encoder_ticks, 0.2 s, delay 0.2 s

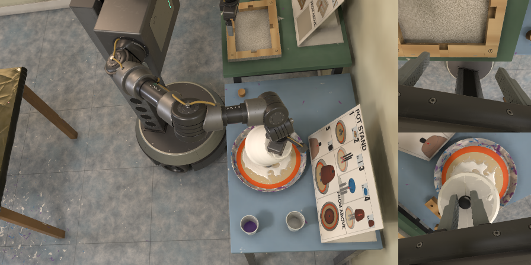R joints 112 37 -121 70 -72 27 -43, 626 -382 231, 6 14 -99, -22 -96 -14, 20. L joints 108 21 -97 138 -77 11 -152, 361 139 214, 0 0 -100, 0 -100 0, 110. Torso joints 708. Camera 660 -912 1549, -23 37 -90, 97 21 -16
3319,2470,673,2846,1229,2352,1556,20,3279,2283,946,3622,1171,2173,318,110,708

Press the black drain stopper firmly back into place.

3323,2415,641,2818,1206,2358,1549,0,3278,2284,946,3623,1172,2172,318,110,709
